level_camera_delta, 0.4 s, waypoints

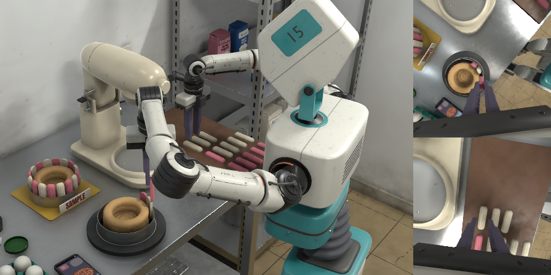R -11 1139 1817, 0 100 -1, 63 1 77, 32. L -117 1025 1387, 1 100 1, 99 -1 11, 12. Camera 1204, 2 54 84, 100 -3 0

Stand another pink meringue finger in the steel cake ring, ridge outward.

R500509501501500500500 L499499498499502501499
